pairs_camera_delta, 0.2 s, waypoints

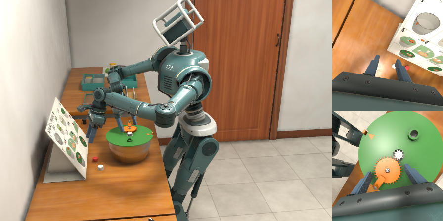R -194 81 2024, 28 94 17, -61 32 -73, 90. L -341 121 1744, -32 92 25, -37 -36 85, 45. Base. Camera 1007, 0 -92 -39

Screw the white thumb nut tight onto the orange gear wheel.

R: position x=-28 y=-59 z=-1 rotation rx=+0.0 ry=+16.6 rz=+7.1 | L: position x=+12 y=+51 z=+70 rotation rx=+5.0 ry=-10.5 rz=-13.9 grip=+3 | base forward=+0 left=+0 turn_left=+0.0
